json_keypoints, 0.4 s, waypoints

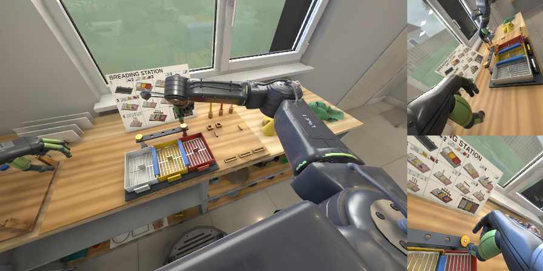R 557 -98 971, 0 1 -100, 94 -35 0, 14, tips 15 26 124, 15 67 125, 6 44 75, -10 40 66, -22 39 59. L 481 338 980, 14 -20 -97, -56 79 -25, 41, tips 15 -19 124, 24 -75 125, 6 -75 125, -10 -40 66, -21 -39 59. Base. Camera 96 -26 1368, 62 -23 -75, -35 -94 0
{"right": {"points": [556.6, -98.7, 1090.6, 541.0, -92.1, 970.5, 573.1, -104.0, 970.6], "thumb": [15.1, 26.2, 124.1], "index": [15.3, 66.9, 125.3], "middle": [6.1, 43.9, 74.7], "ring": [-9.9, 40.0, 66.5], "little": [-21.7, 38.9, 59.3]}, "left": {"points": [463.2, 362.7, 1096.3, 463.5, 362.7, 972.5, 497.7, 314.3, 987.7], "thumb": [15.1, -18.8, 123.9], "index": [24.1, -74.9, 125.3], "middle": [6.1, -75.0, 125.1], "ring": [-9.8, -40.0, 66.1], "little": [-21.5, -39.4, 59.2]}, "base": [0.0, 0.0, 0.000]}

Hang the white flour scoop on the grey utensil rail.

{"right": {"points": [572.7, -139.3, 1124.8, 556.6, -133.7, 1004.8, 589.3, -144.3, 1004.8], "thumb": [15.2, 26.0, 124.1], "index": [14.8, 66.8, 125.3], "middle": [6.0, 43.9, 75.0], "ring": [-10.7, 40.0, 66.1], "little": [-21.5, 38.9, 59.2]}, "left": {"points": [463.6, 362.6, 1096.5, 463.8, 362.6, 972.6, 498.0, 314.1, 987.8], "thumb": [15.2, -18.6, 123.9], "ring": [-9.8, -40.0, 65.5], "little": [-20.8, -39.4, 58.7]}}
